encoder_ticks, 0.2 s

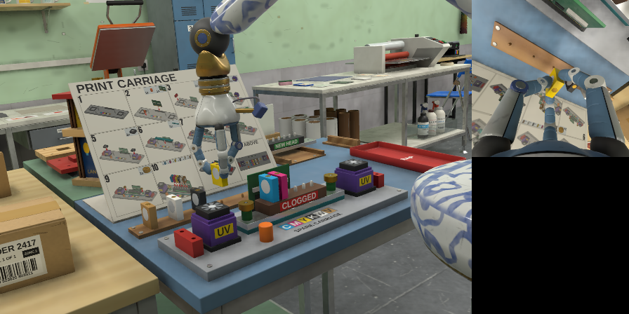R joints -13 46 19 82 -16 55 -55, 553 229 64, -1 0 -100, 0 100 0, 21, tips 0 -4 144, 22 11 146, -24 13 145. Torso joints 517. Base. Camera -181 703 304, 80 -55 -24, -59 -81 -8
1901,2569,2261,2977,1866,2679,1426,21,0,-4,144,22,11,146,-24,13,145,517,0,0,2048

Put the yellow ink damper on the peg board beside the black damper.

1898,2585,2255,2989,1859,2646,1433,7,0,11,135,-6,-3,130,3,-1,131,518,0,0,2048
